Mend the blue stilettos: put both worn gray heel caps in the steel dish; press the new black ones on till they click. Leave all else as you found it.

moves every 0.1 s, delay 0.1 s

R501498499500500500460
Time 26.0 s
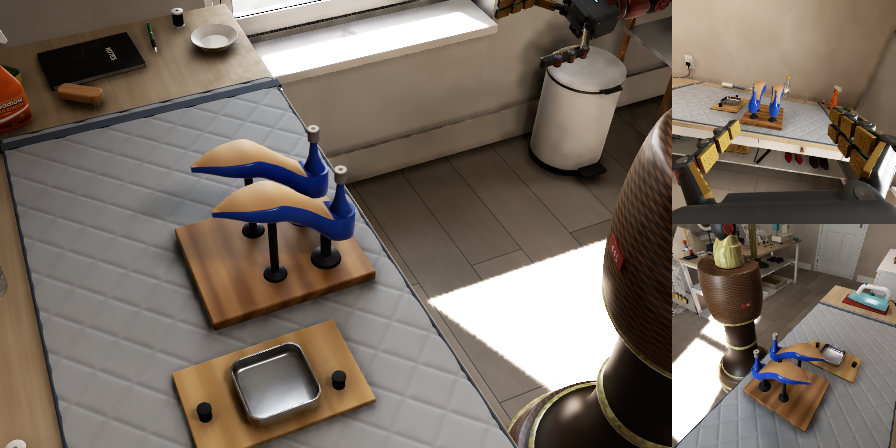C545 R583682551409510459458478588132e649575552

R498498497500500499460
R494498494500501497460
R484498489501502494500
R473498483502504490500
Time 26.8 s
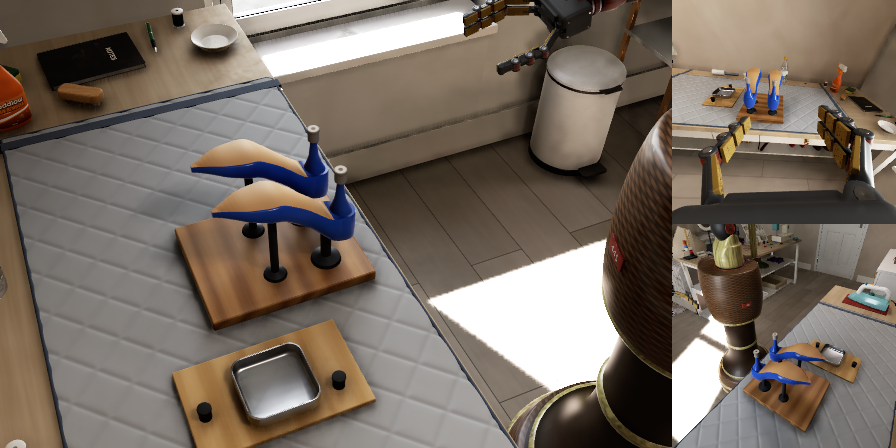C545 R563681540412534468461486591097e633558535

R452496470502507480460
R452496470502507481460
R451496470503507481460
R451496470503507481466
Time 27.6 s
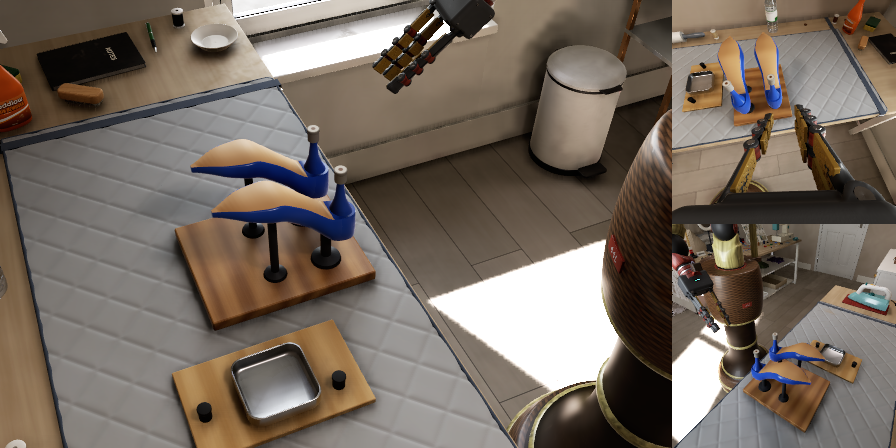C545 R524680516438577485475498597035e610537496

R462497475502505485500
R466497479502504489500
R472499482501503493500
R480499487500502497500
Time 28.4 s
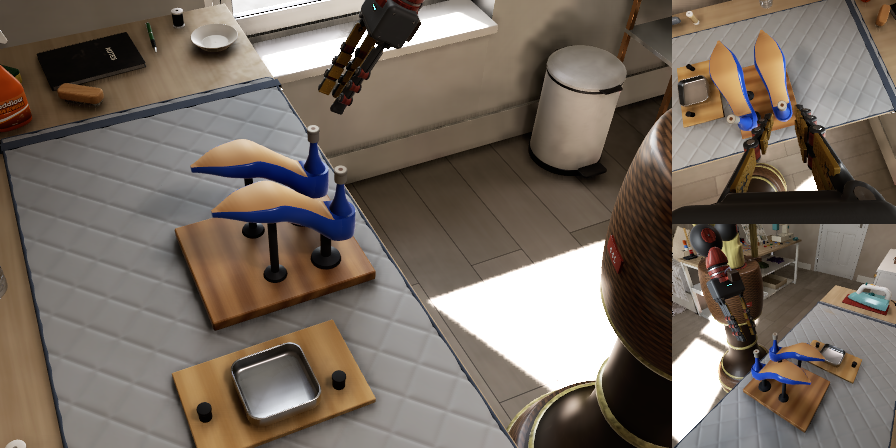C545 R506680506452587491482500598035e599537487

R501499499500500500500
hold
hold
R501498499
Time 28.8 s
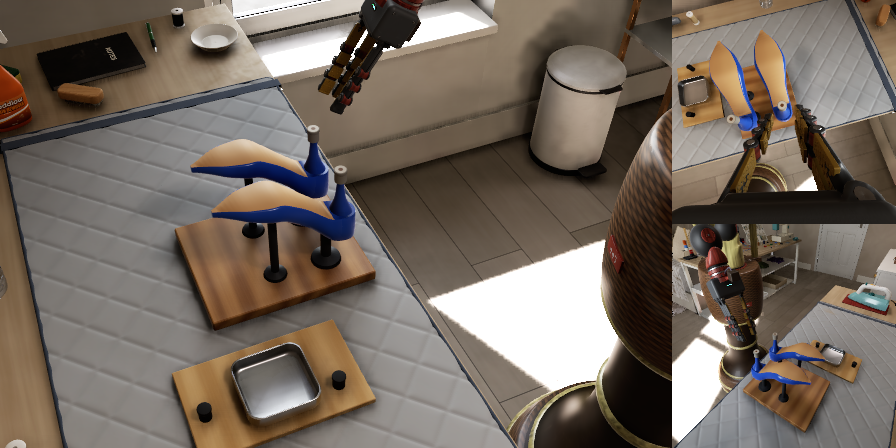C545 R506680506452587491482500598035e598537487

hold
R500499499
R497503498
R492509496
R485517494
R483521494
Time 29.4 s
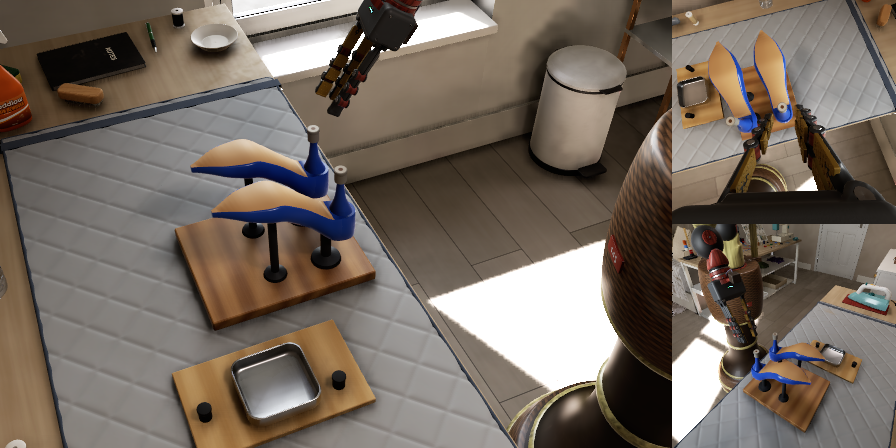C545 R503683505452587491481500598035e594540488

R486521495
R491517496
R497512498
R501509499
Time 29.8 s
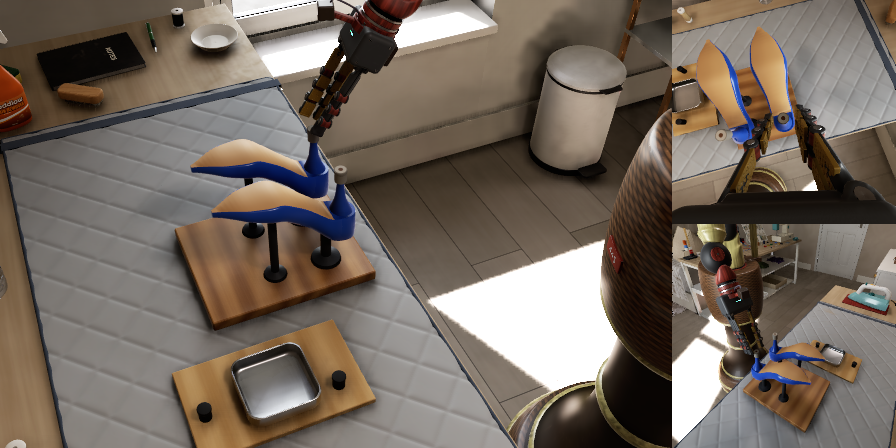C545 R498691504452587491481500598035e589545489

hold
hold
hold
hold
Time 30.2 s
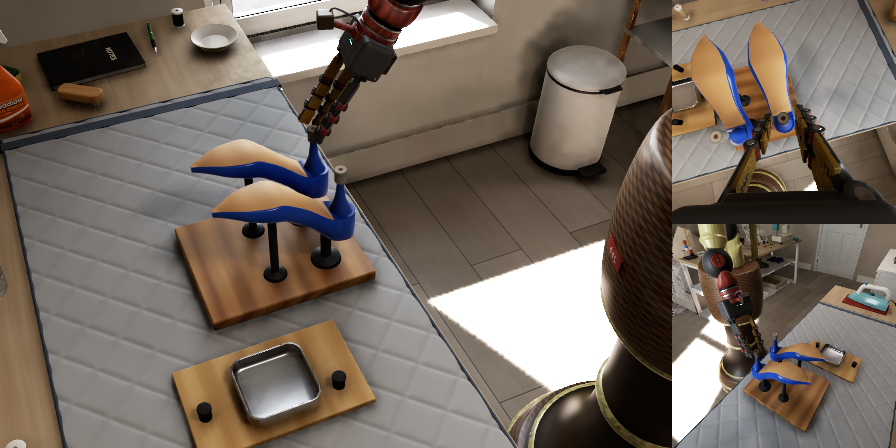C545 R498693504452587491482500598035e587547489

hold
R502498498
R502497498
hold
hold
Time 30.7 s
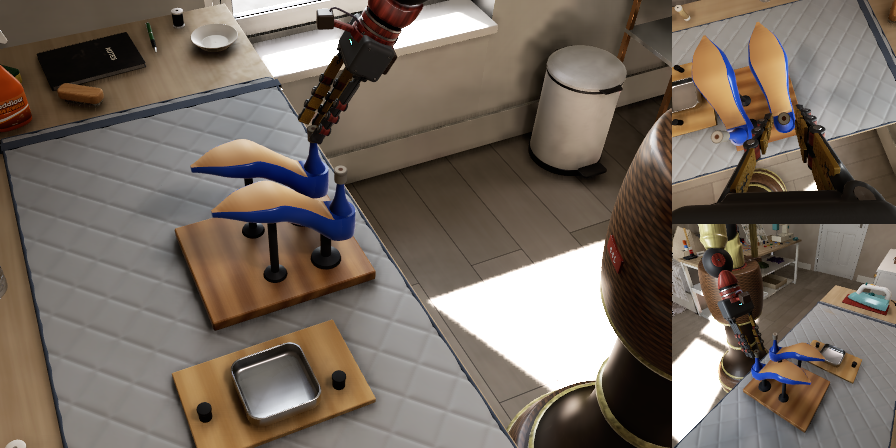C545 R498693503452587491482500598035e588547489

hold
R502499499500500500465
hold
hold
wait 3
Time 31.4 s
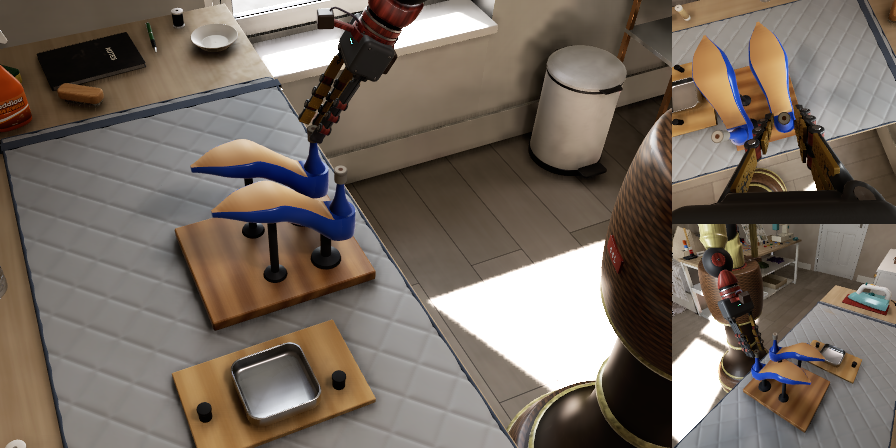C545 R498693503452587491481500598027e588547489

hold
hold
hold
hold
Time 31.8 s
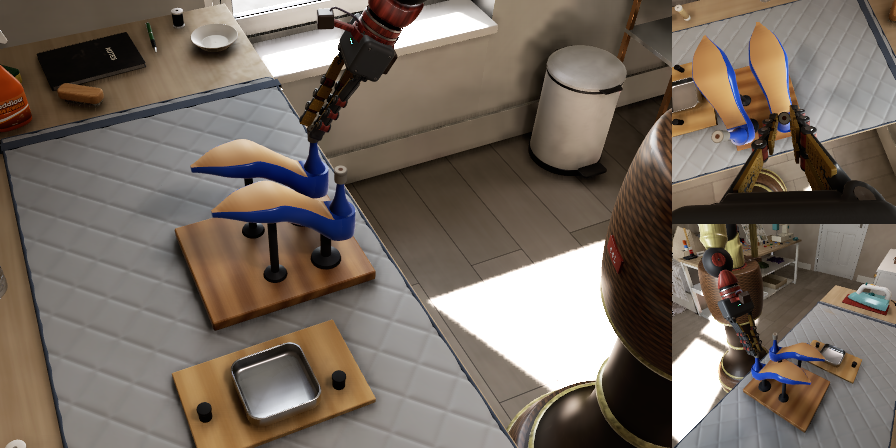C545 R498693503452587491482500598019e588547489

hold
hold
R501494499
R501489499
R501480499
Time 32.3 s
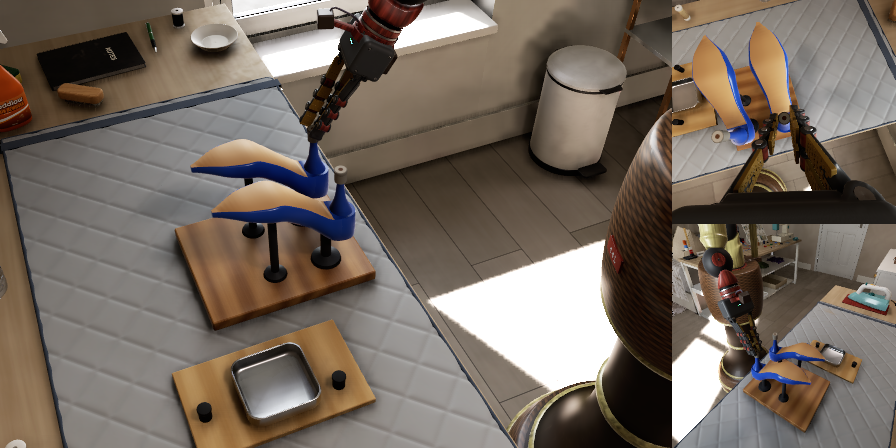C545 R498693503452588491482500598018e588546489

R502471499
R503477499
R502486499
R500494499
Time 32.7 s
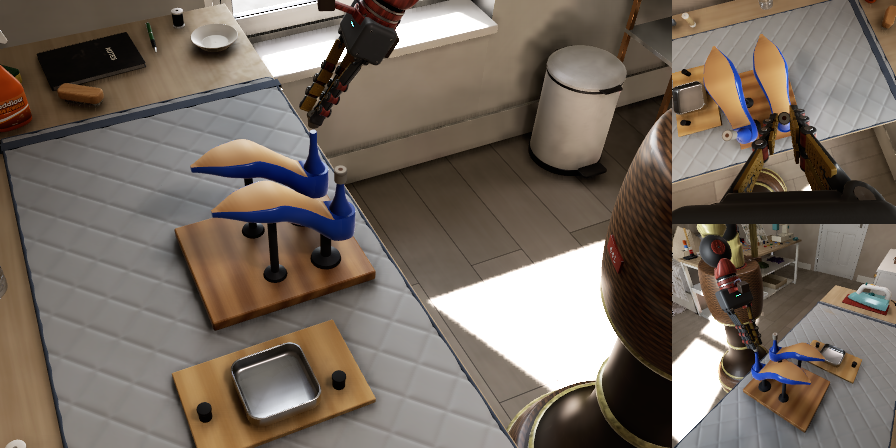C545 R498684503452587491482500598018e592541487

hold
hold
hold
hold
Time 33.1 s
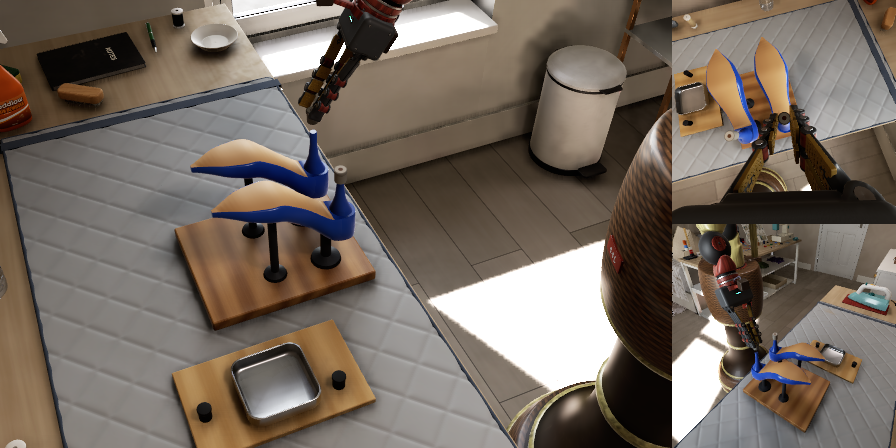C545 R498684503452587491481500598018e592541487

hold
R501498494500499500500
R499498487500498500500
R497498475500497500500
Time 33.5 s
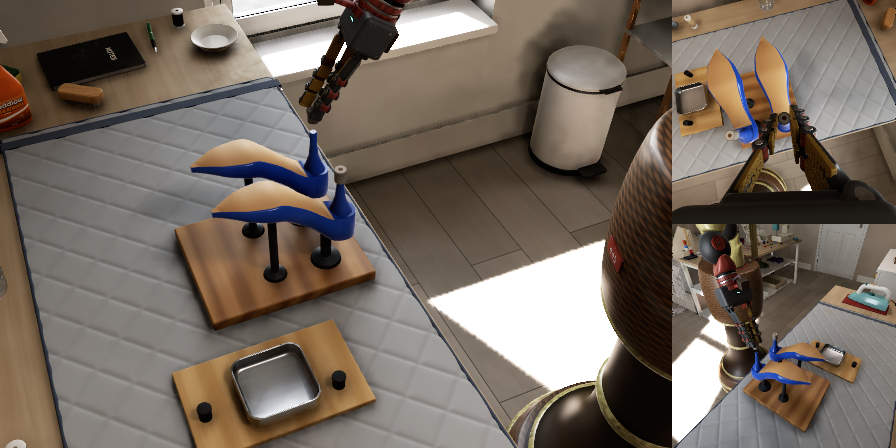C545 R498684502452587491481500598018e592541486

R495498463500495500500
R493497451500493500500
R492497445500492500500
R491497442499492500500
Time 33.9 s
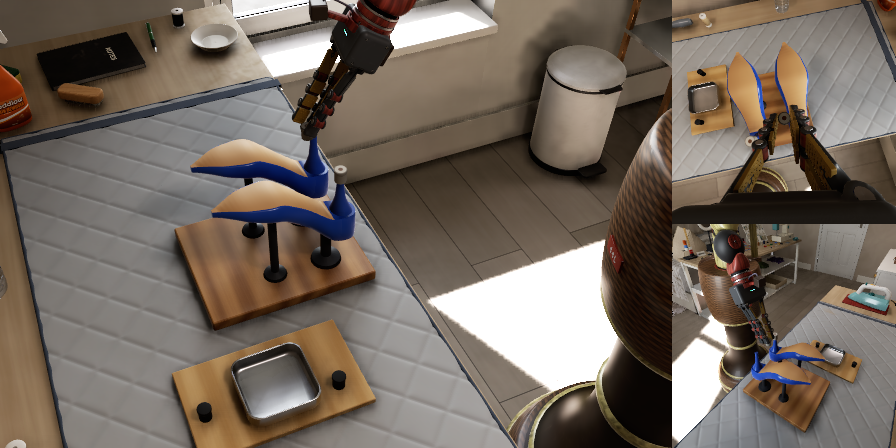C545 R495683487453587488474500596018e590541478

R492497442499492501500
R491498443499491501500
R492500444500491500500
R491505445500491500500
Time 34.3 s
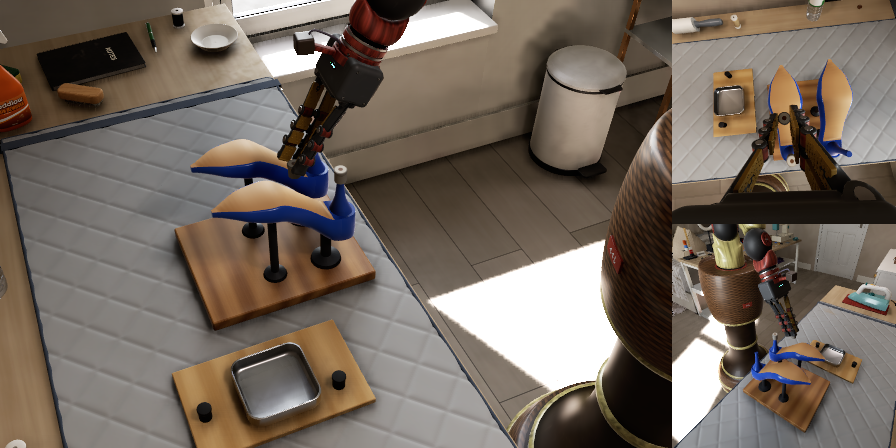C545 R491683464454587482463500593018e588541469

R491511445499492500500
R492519448499492501500
R492524451499492501500
R494530455499492501500
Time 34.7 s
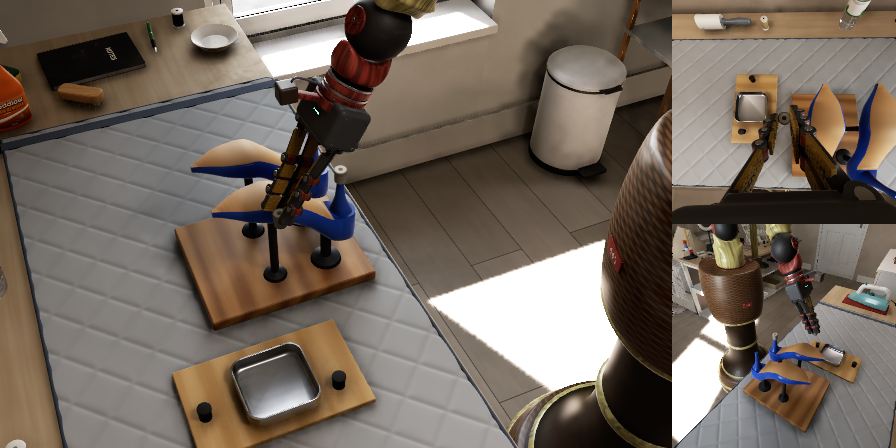C545 R487689442457587478453499588018e581547460

R494534457499491500500
R494538460499491500500
R493539461499492501500
R494539463499492501500
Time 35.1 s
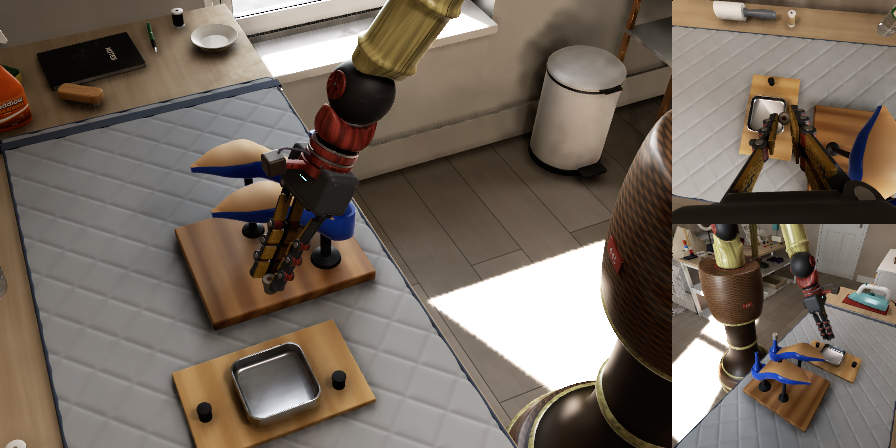C545 R483703425460588472443500582018e571560451

R496539465500492501500
R497537473500494501500
R498534482499496501500
R499525492
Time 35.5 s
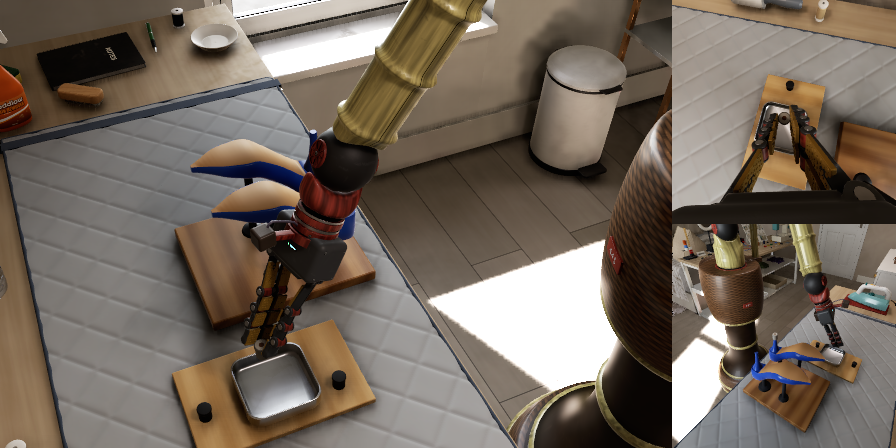C545 R481719411463588469435499576018e564573445

R501516499
R501506502
hold
hold
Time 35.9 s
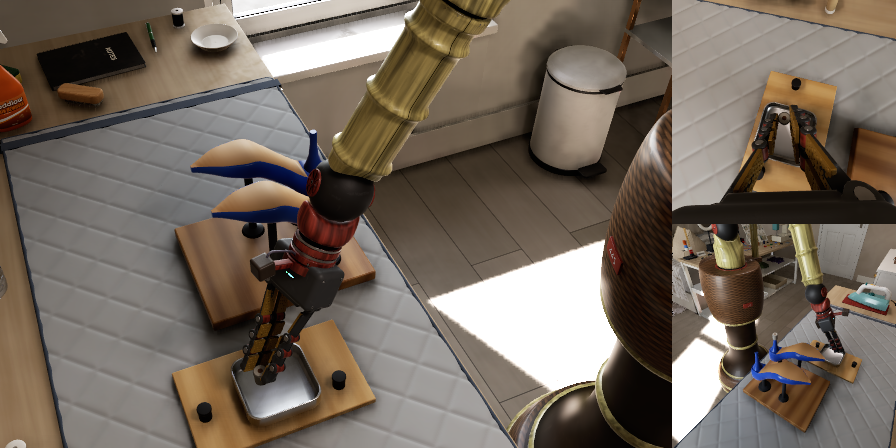C545 R481725410463587468434500575018e563577445

hold
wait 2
R502499502
R502499503
R502499503
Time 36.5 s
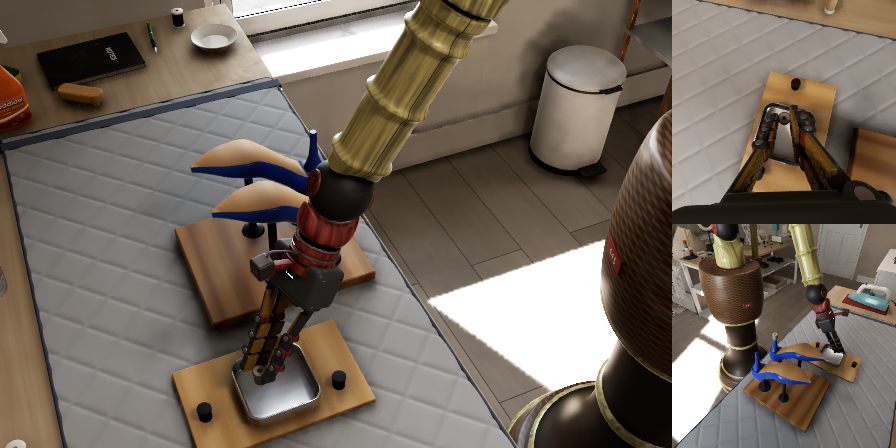C545 R481726410463587468434500575018e563577444

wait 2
R502498501
hold
R502499501
R503503501
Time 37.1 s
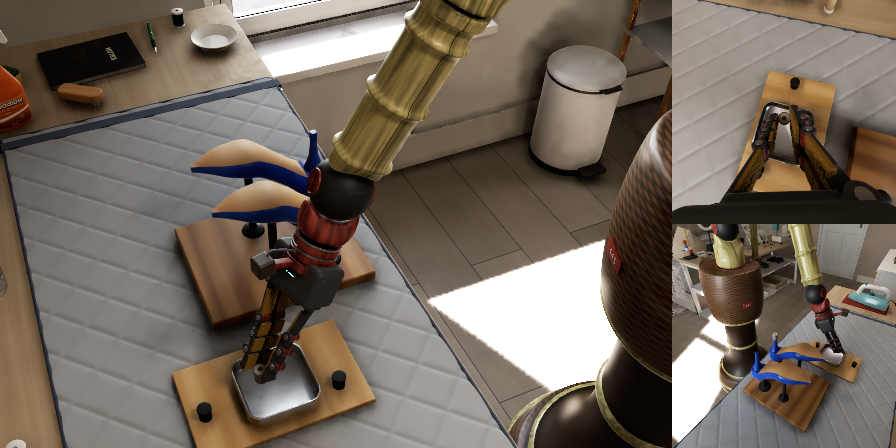C545 R481726411463587468434500575018e563577445

R503508501
R504515500
R504517500
R504516500
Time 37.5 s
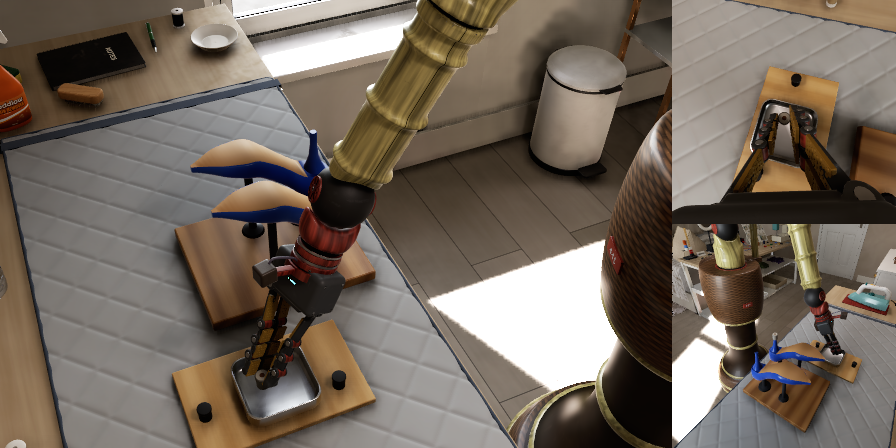C545 R482731410463587468434500575018e561582444

R502510500
R502507500
R502505501
hold
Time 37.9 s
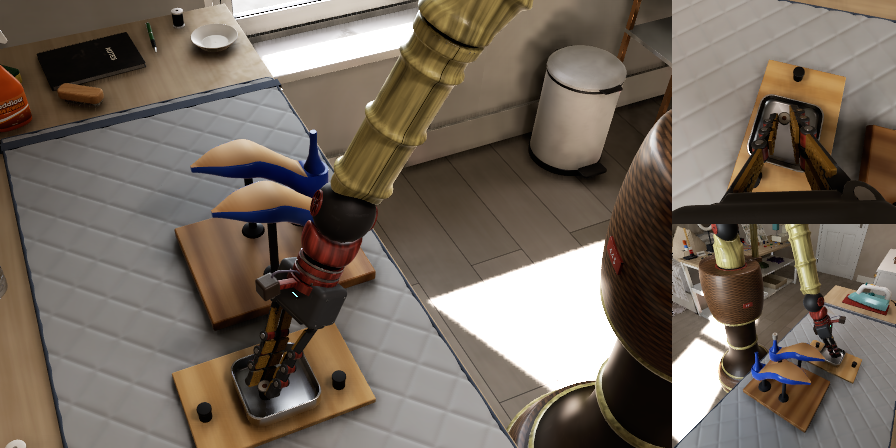C545 R482736410463587468434500575018e561585444

hold
hold
R502498501500500500516
hold
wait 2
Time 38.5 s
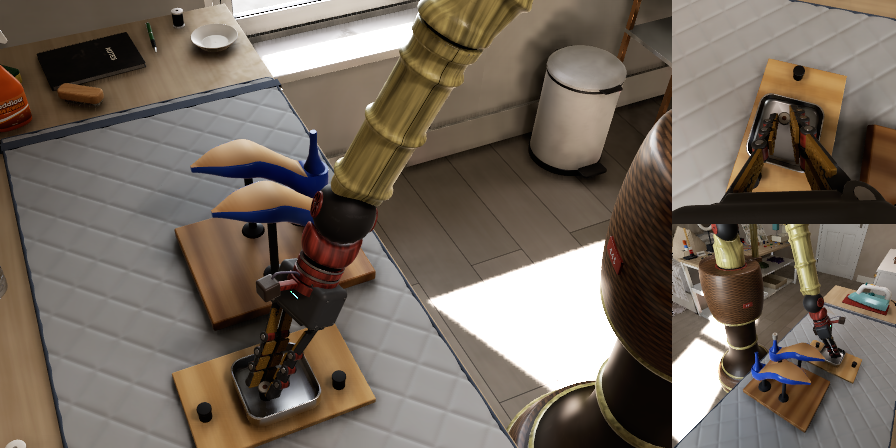C545 R482736410463587468434500575019e561585444

hold
hold
hold
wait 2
R502492501
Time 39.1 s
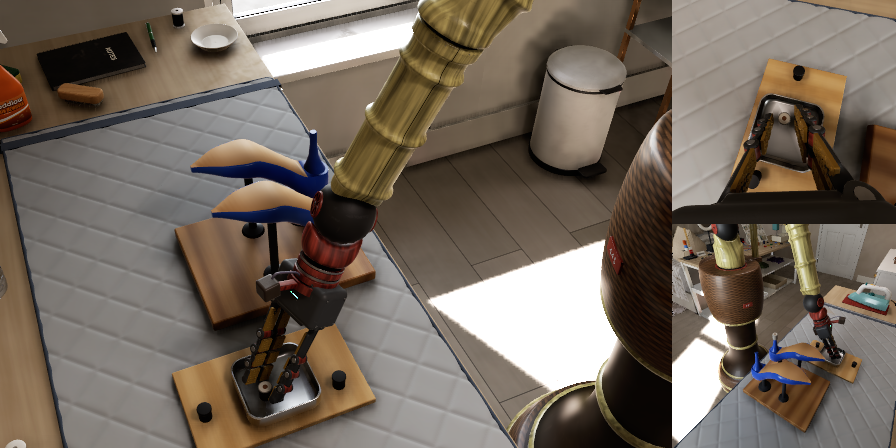C545 R482736410463587468434500575034e561585444

R502484501
R502470503
R505461507
R509453516500502500500
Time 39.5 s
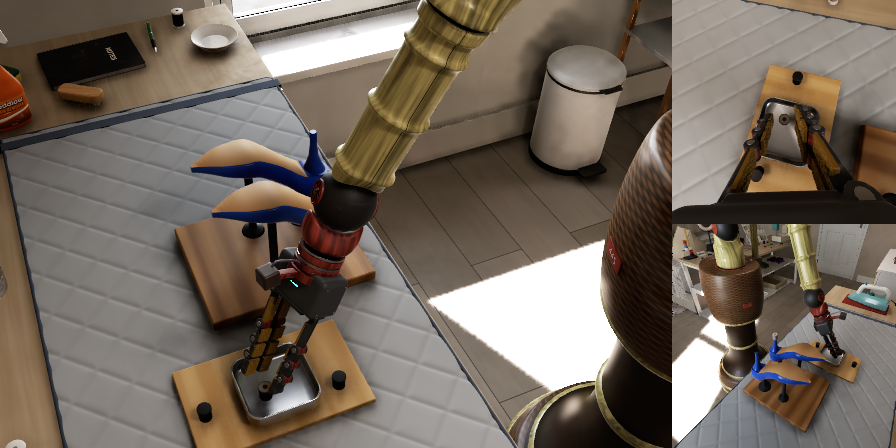C545 R482728411463587468434500575034e562580444

R513451526500505500500
R517453535500507499500
R519456540500507499500
R521459542500507499500
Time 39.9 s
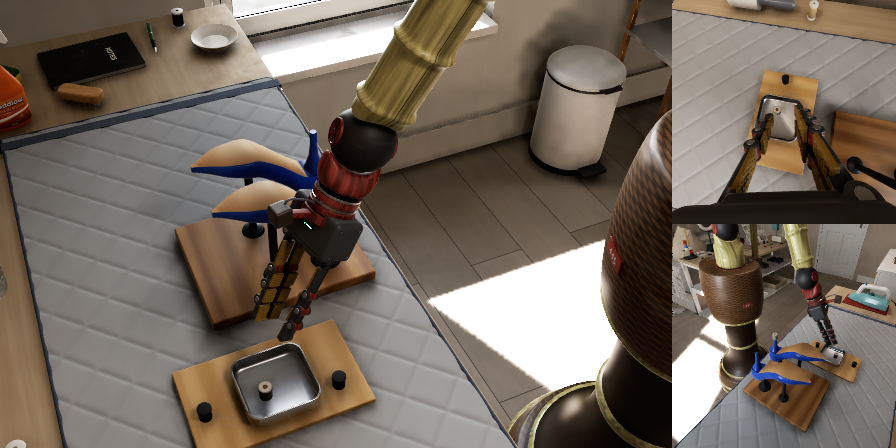C545 R488707423460587471441500580034e573560452

R521460542500508499500
R521459542501508499500
R521460542501508499500
R521462544500507499500
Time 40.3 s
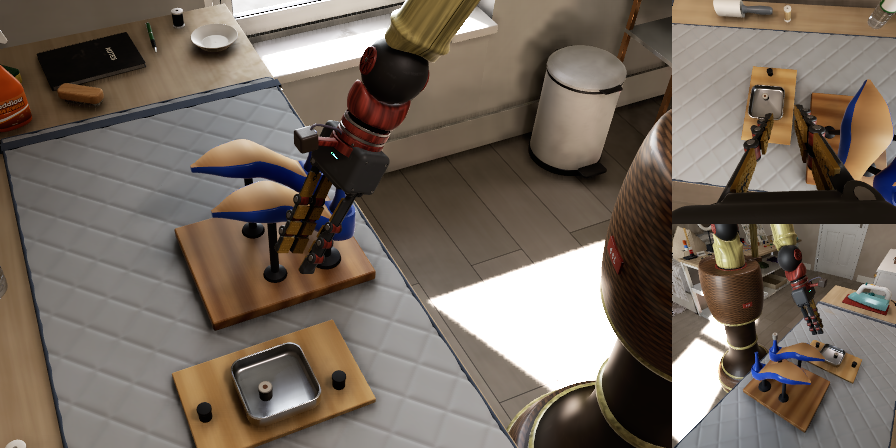C545 R496691439458587476450500586034e586545460

R522465547500507499500
R523471550500508499500
R525478552501508499500
R526489554501508499500
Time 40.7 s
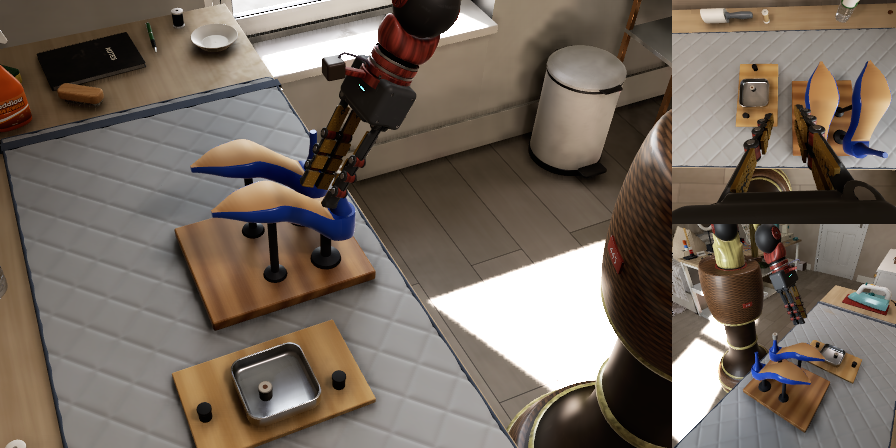C545 R504680458456588480459500591034e598535467

R525496554501507499500
R522503548500506499500
R519504539500504500500
R514505527
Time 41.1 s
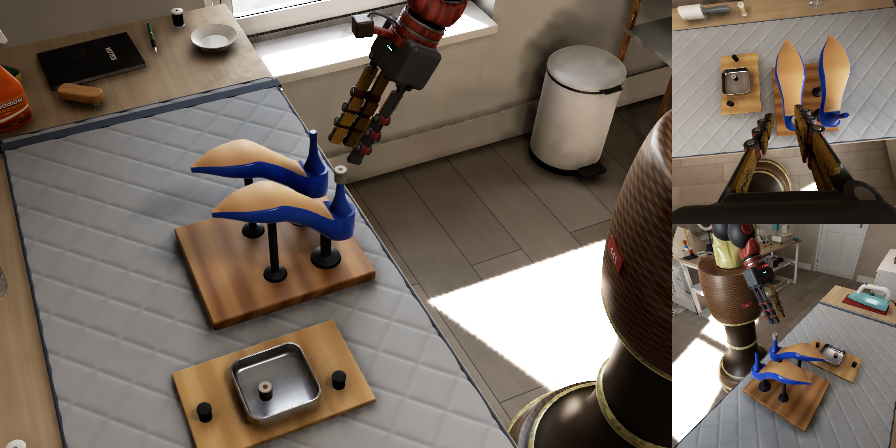C545 R513679477455588483466501594034e603534475

R510503518501501500500
R506502508
hold
hold
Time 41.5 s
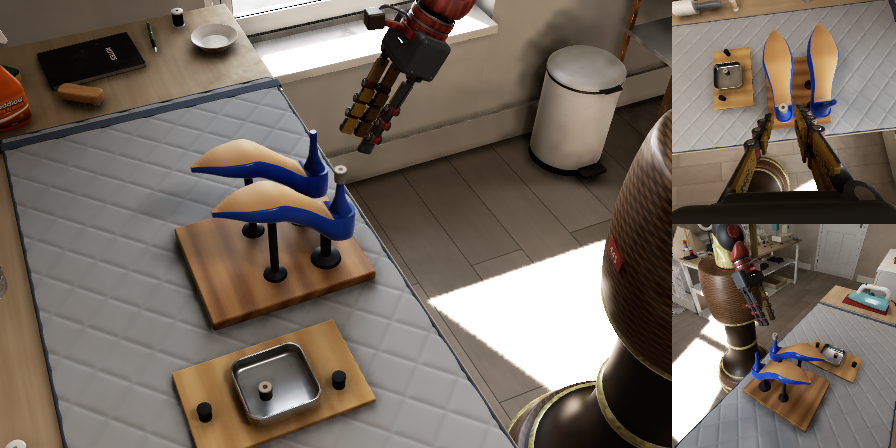C545 R515681481455588484467500594034e604534477

hold
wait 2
R501499499
hold
hold
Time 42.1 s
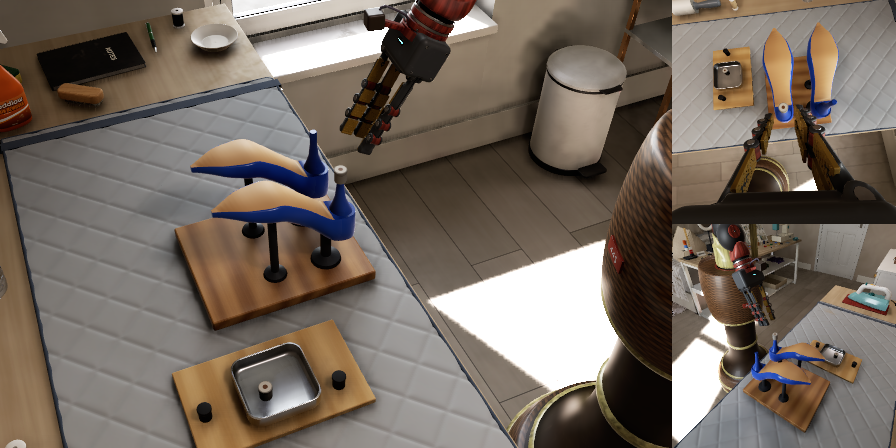C545 R515681481455588484467500594034e604534477

hold
R498502499
R495507497
R489515495
R486520494
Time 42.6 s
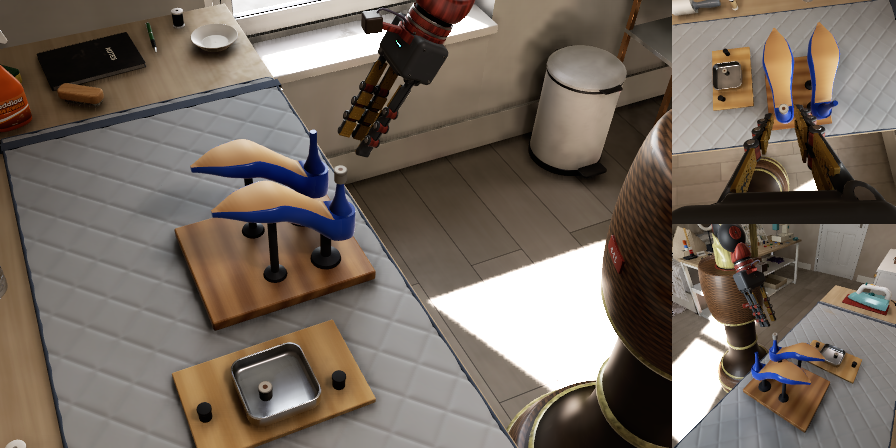C545 R514683480455588484467500594034e601536477

R488521494
R492517495
R497513498
R500510500
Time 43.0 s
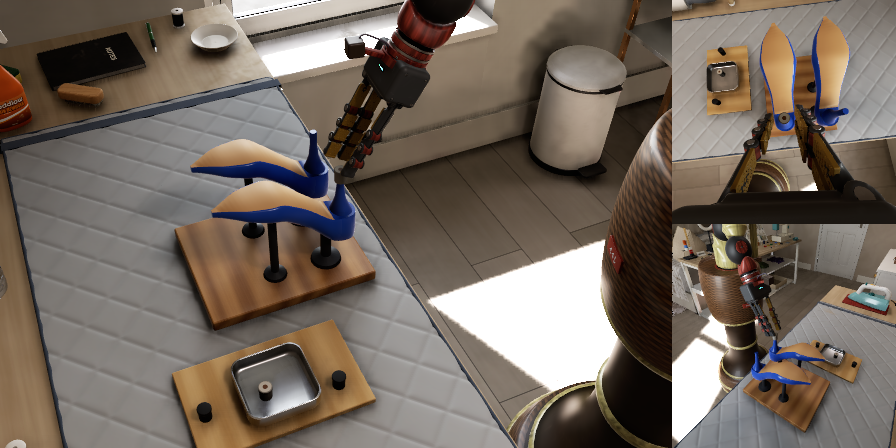C545 R509691478455588484467500594034e594542477

hold
R501501500
hold
hold
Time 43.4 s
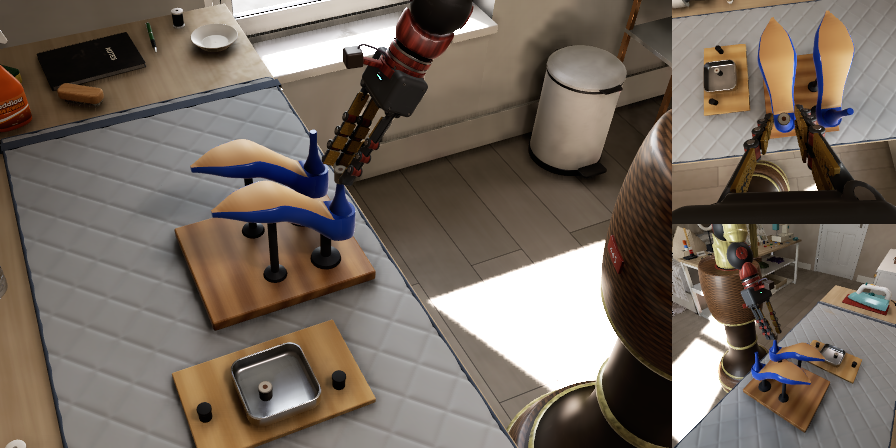C545 R509694478455588484467500594034e593544477

hold
R502498500500500500465
hold
hold
R501499500
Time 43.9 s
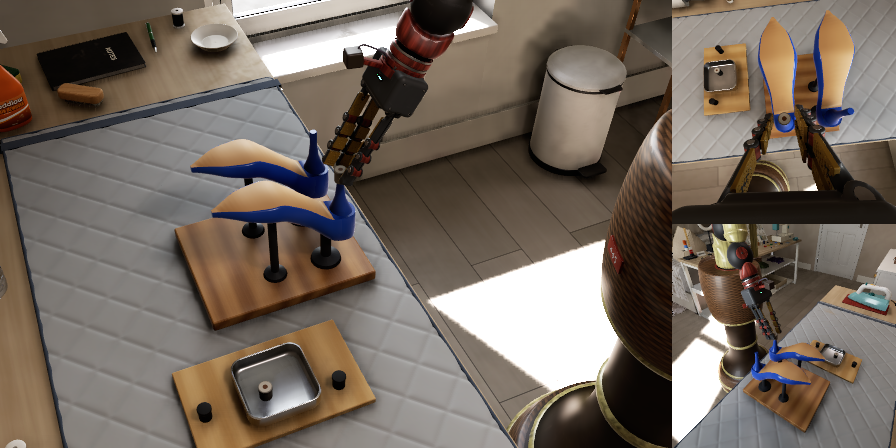C545 R509693478455588484467500594032e593543477

hold
hold
hold
hold
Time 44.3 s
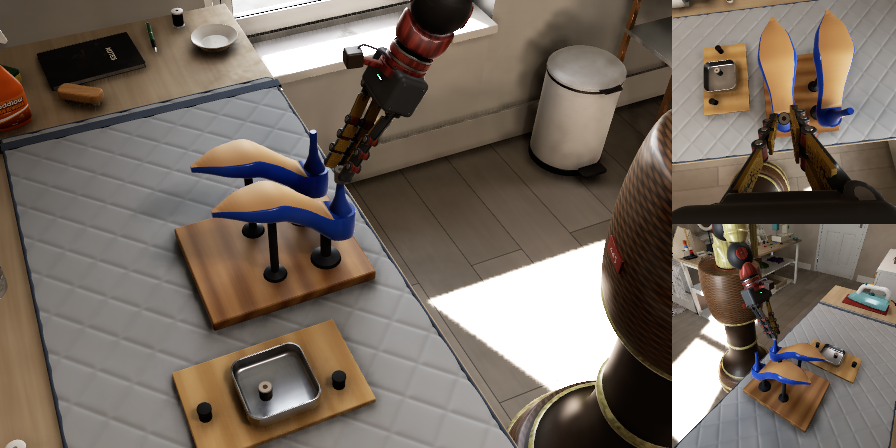C545 R509694478455588484467500594019e593544478

hold
hold
R501495500
R501489500
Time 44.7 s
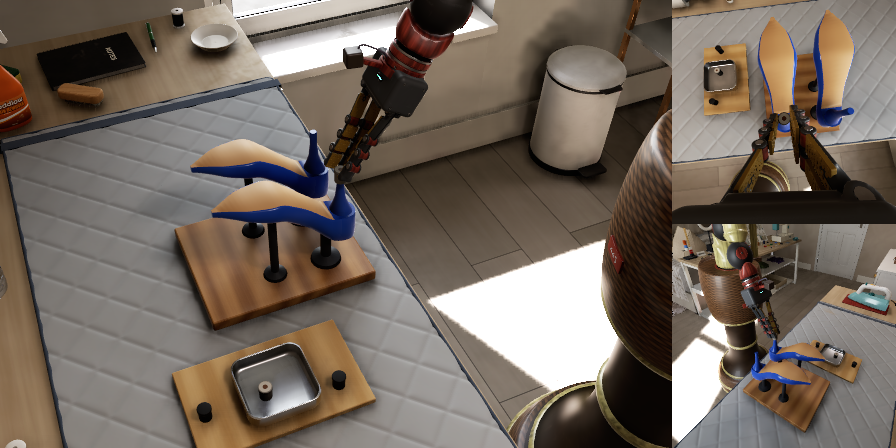C545 R509694478455588484467500594018e593543477

R501480500
R501471500
R502476500
R502485500
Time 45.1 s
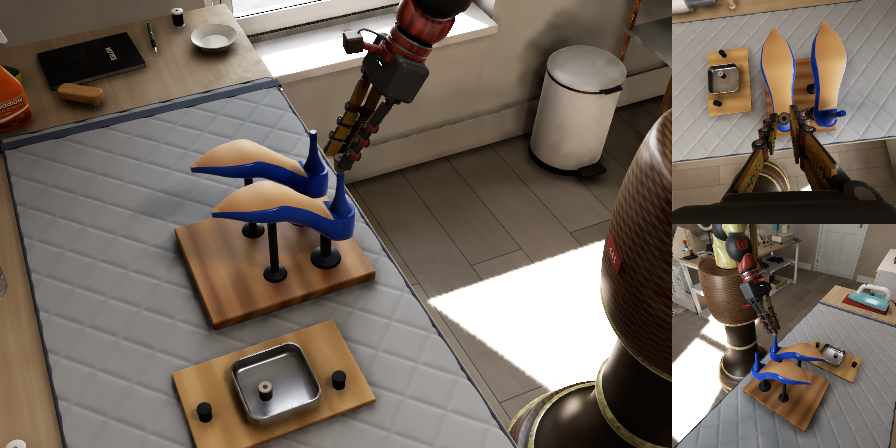C545 R509686478455588484467500594018e597538476

R500493500
hold
hold
hold
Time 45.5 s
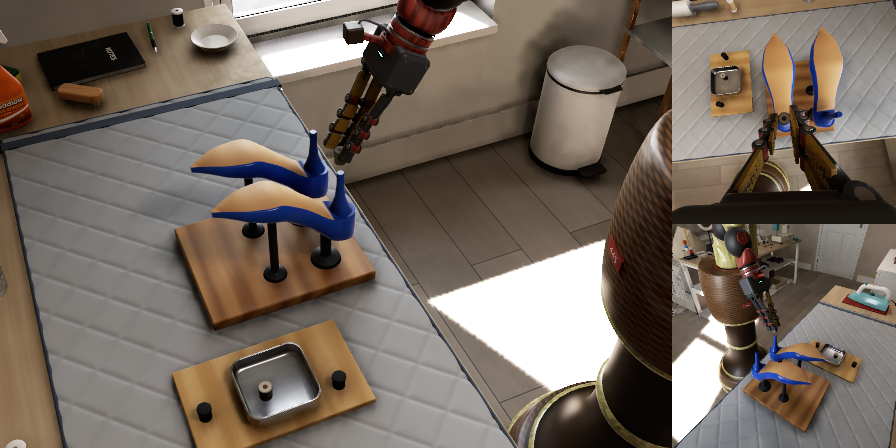C545 R508684478455588484467500594018e598537476

hold
hold
R500498495
R498498489500499500500
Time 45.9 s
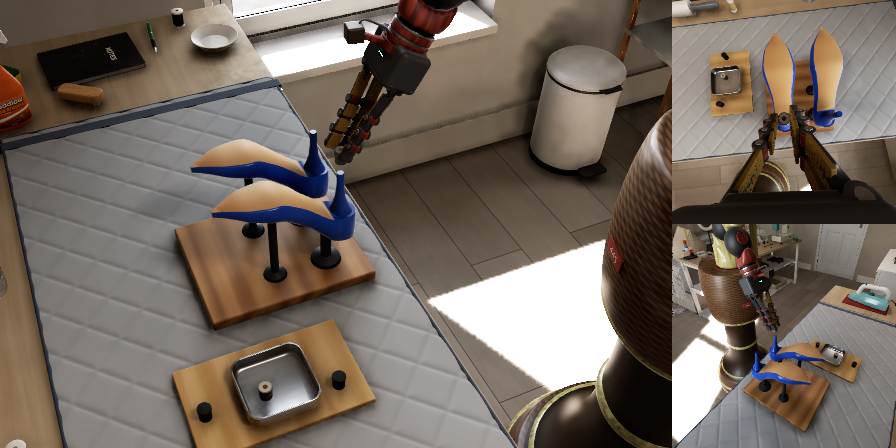C545 R509684478455588484467500594018e598537476

R494497478500497500500
R492498468500495500500
R489500458500493500500
R487503452500493500500
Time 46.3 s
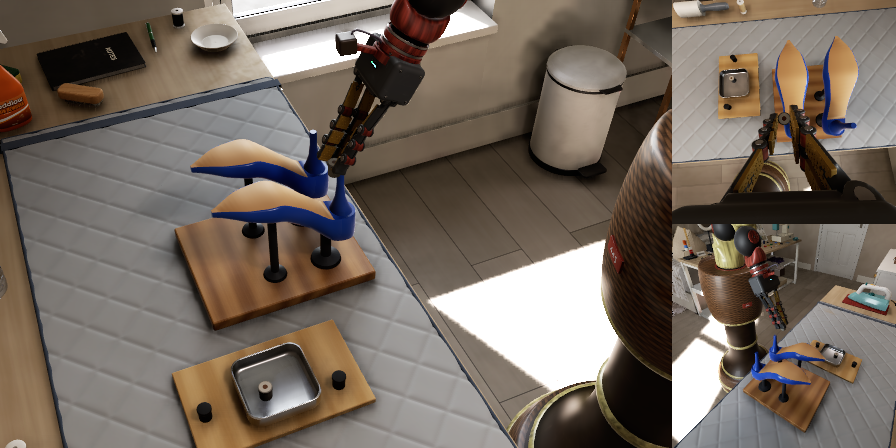C545 R505684467456588482461500592018e596538471

R486508449500492501500
R486514450499492501500
R487520453499492501500
R488526456499492500500
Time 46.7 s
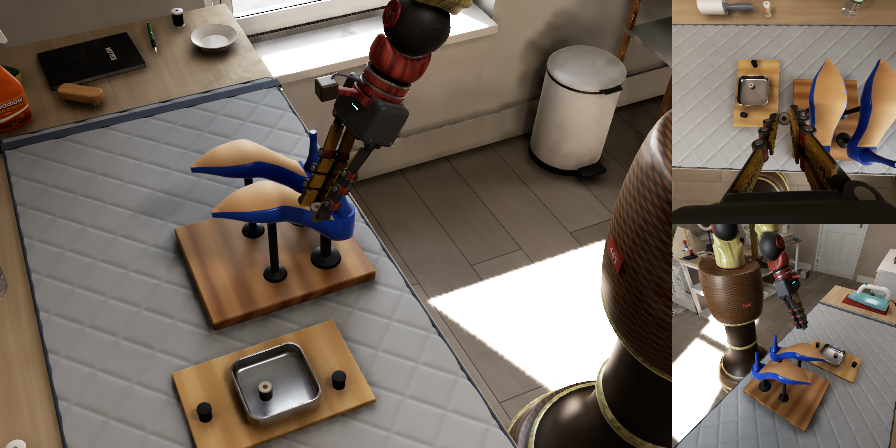C545 R499690447458588478452500588018e588543463

R488531459499492500500
R489534462499492501500
R489535463499492501500
R490535463499493501500
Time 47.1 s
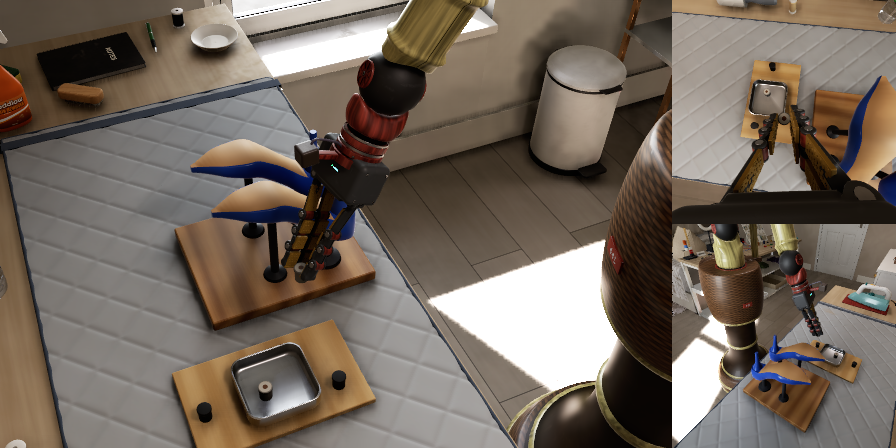C545 R494703430461588473442500582018e578555455

R491536465500493501500
R492537468500493501500
R494535476499494501500
R496530485
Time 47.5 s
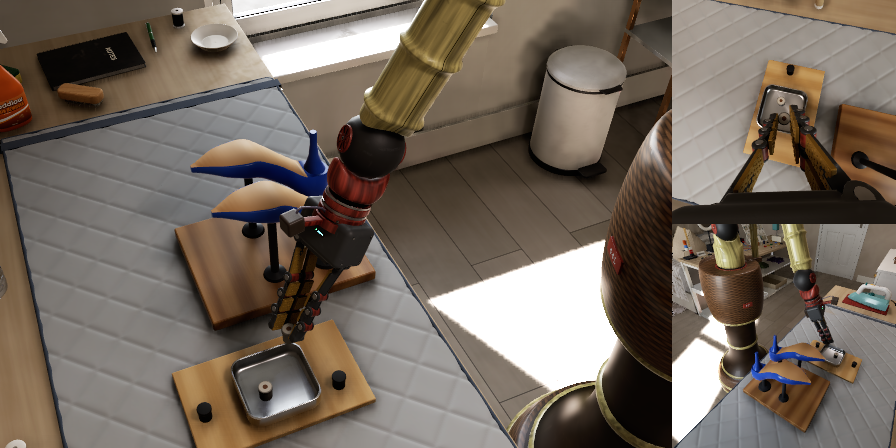C545 R490719417464588470435500576018e569568448

R499522494499499501500
R500514500
R501506502
R501501502500500500500
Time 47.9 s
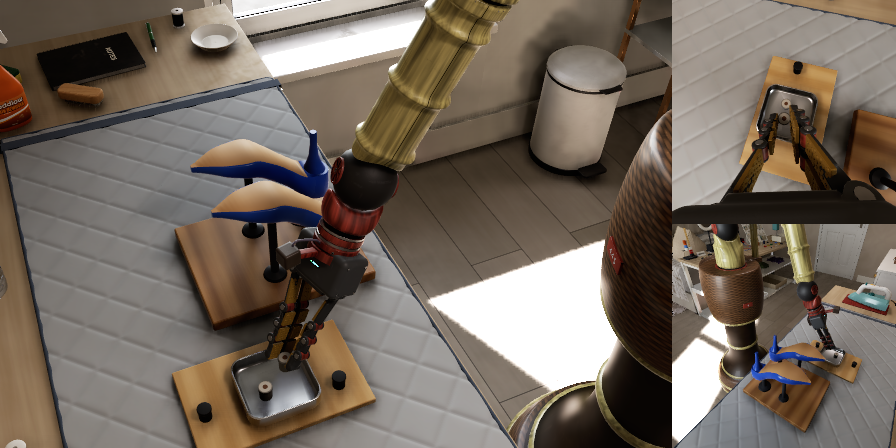C545 R489726415464588469434500575018e567575447

hold
hold
hold
R502499501
hold
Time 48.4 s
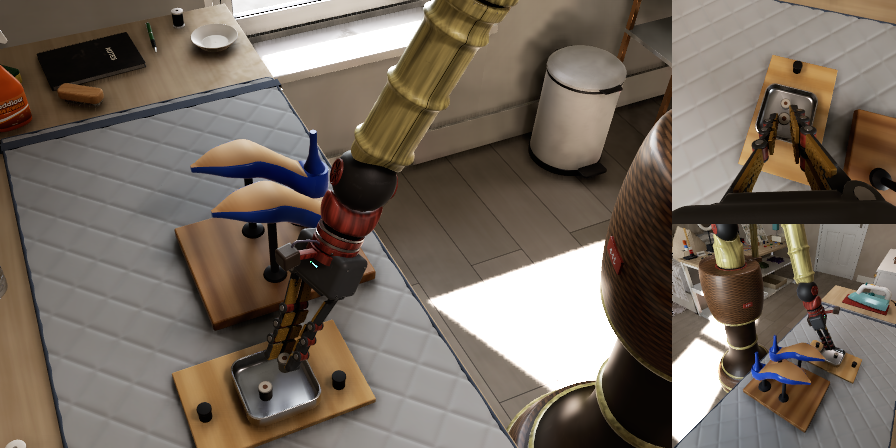C545 R489726415464588469434500575018e567575447

R502498502
R502498502
hold
R502499501
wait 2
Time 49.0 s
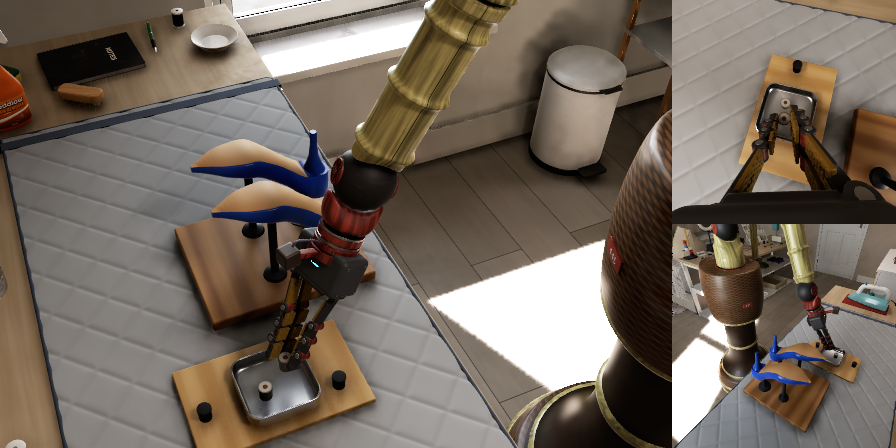C545 R489726415464588469434500575018e567575447

R502502501
R502506502
R502514503
R501518503
R501517503
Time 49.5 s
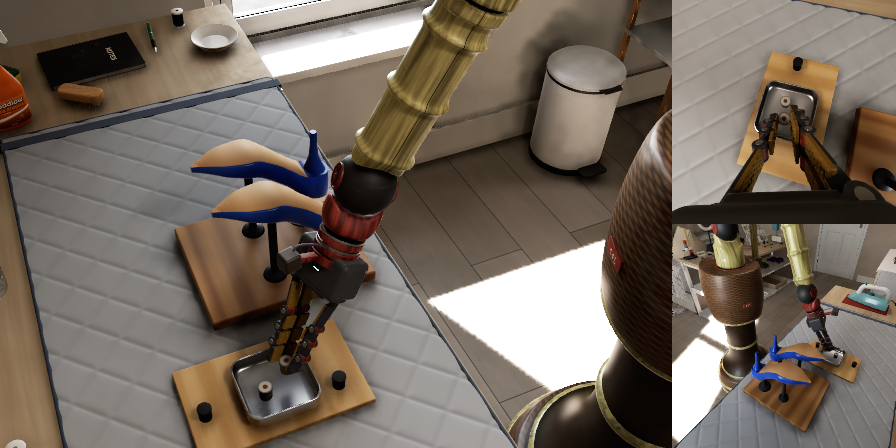C545 R489730416464588469434500575018e565579447

R501512502
R501508501
R502506501
hold
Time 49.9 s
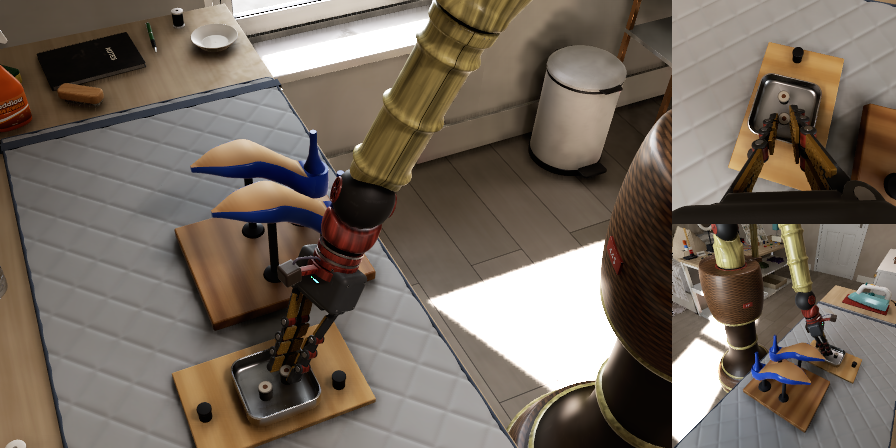C545 R489736416464588469434500575018e564583447

R502500501
hold
hold
R501499501500500500516
R501498501
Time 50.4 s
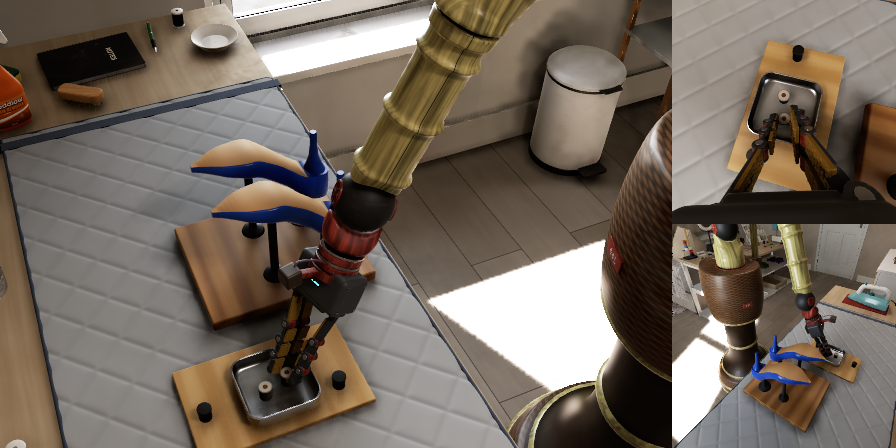C545 R489736416464588469434500575018e564584447

hold
hold
hold
hold
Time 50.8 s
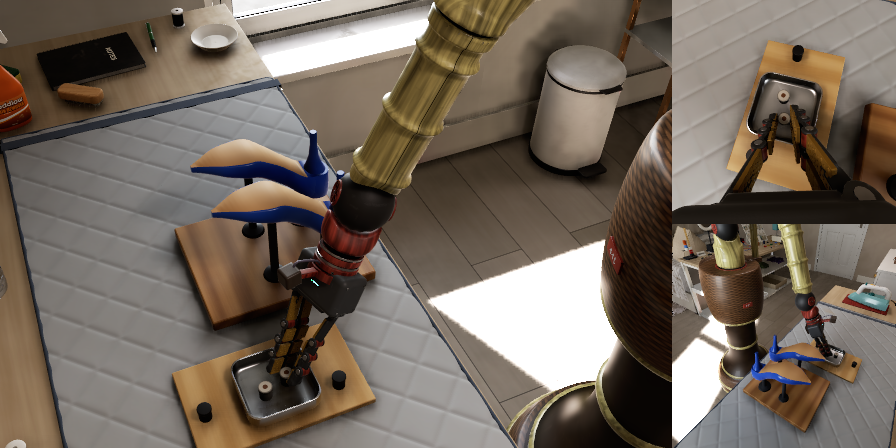C545 R489736416464588469434500575026e564583447

hold
hold
hold
R502493501
R502487501
